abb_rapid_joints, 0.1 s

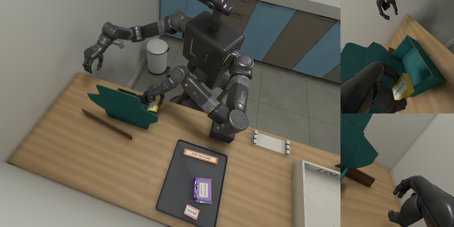R joints 44 49 -14 108 47 -68 16, 584 -320 1015, 42 7 -91, 89 15 42, 38, tips 15 20 124, 24 73 125, 6 74 125, -10 40 66, -22 39 60. L joints 92 35 -73 119 61 -80 24, 470 51 1009, 28 20 -94, -61 79 -1, 43, tips 15 -17 124, 23 -76 125, 6 -74 125, -10 -43 56, -22 -42 51. Torso joints 247. Base. Camera 764 433 1772, -37 -32 -87, -74 67 7
T_ROB_R: MoveAbsJ [44.5,48.7,-13.7,108.1,46.7,-68.5,16.3], vmax, fine, tool0;
T_ROB_R: g_MoveTo 38.2;
T_ROB_R: Set_thumb [15.0,20.2,124.4];
T_ROB_R: Set_index [23.6,73.2,125.3];
T_ROB_R: Set_middle [5.9,73.6,124.9];
T_ROB_R: Set_ring [-9.8,40.2,66.3];
T_ROB_R: Set_little [-21.7,39.0,59.9];
T_ROB_L: MoveAbsJ [91.9,34.6,-72.6,118.7,61.3,-80.2,23.9], vmax, fine, tool0;
T_ROB_L: g_MoveTo 42.8;
T_ROB_L: Set_thumb [14.8,-17.1,124.0];
T_ROB_L: Set_index [23.4,-76.3,125.5];
T_ROB_L: Set_middle [6.0,-73.6,124.7];
T_ROB_L: Set_ring [-9.9,-42.7,56.0];
T_ROB_L: Set_little [-21.8,-41.5,50.8];
Set_torso [247.3];
Set_base [0.0,0.0,0.0];

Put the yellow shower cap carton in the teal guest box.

T_ROB_R: MoveAbsJ [44.4,48.8,-13.6,108.2,46.8,-68.5,16.3], vmax, fine, tool0;
T_ROB_R: g_MoveTo 38.3;
T_ROB_R: Set_thumb [15.2,19.9,124.0];
T_ROB_R: Set_index [23.8,74.0,125.5];
T_ROB_R: Set_middle [5.9,73.9,125.2];
T_ROB_R: Set_ring [-9.8,40.2,66.6];
T_ROB_R: Set_little [-21.5,39.0,60.0];
T_ROB_L: MoveAbsJ [92.3,24.2,-74.5,107.9,59.8,-76.9,20.5], vmax, fine, tool0;
T_ROB_L: g_MoveTo 28.0;
T_ROB_L: Set_thumb [16.3,-33.3,121.2];
T_ROB_L: Set_index [22.5,-66.0,123.2];
T_ROB_L: Set_middle [5.5,-67.9,123.4];
T_ROB_L: Set_ring [-10.0,-43.0,55.9];
T_ROB_L: Set_little [-21.3,-41.1,51.1];
Set_base [-0.1,-0.1,0.0];
